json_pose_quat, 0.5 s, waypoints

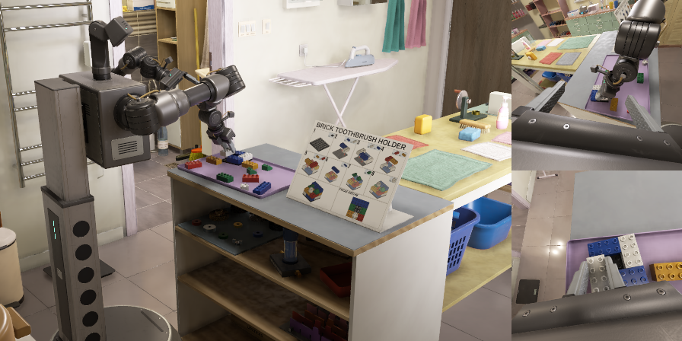R 615 45 54, 56 17 -81, 29 -96 0, 30. L 506 167 291, 49 -75 -44, -85 -32 -42, 110. Base. Camera -842 -2090 870, 56 75 -33, 80 -60 0
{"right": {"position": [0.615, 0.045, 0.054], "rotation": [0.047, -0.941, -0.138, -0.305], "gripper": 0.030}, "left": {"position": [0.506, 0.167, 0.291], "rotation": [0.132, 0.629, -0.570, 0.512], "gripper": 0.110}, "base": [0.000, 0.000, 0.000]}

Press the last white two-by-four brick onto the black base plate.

{"right": {"position": [0.617, 0.044, 0.039], "gripper": 0.000}}
